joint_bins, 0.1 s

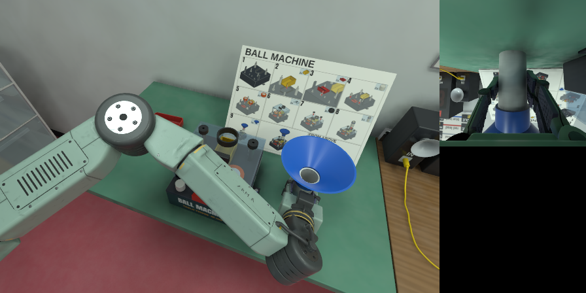R joints 48 107 111 92 135 92 66, 420 -665 53, 78 -46 -43, 51 86 0, 47. Torso joints 544. Base. Camera 131 -409 556, 66 -7 -75, -8 -100 3

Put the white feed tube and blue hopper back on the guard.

128 129 127 128 127 128 129 80 128 128 128 128
